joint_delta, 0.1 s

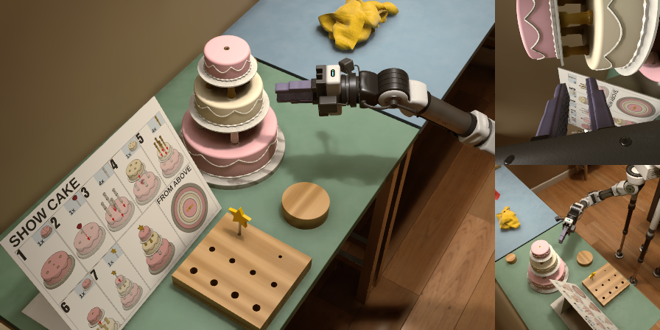R joints 50 50 -74 123 -131 40 89, 774 229 238, 62 78 -12, 6 -20 -98, 20. Torso joints 615. Base. Camera -75 862 1199, 56 -36 -75, -55 -84 -1

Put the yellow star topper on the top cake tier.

R502605467493636514404500 B500500500
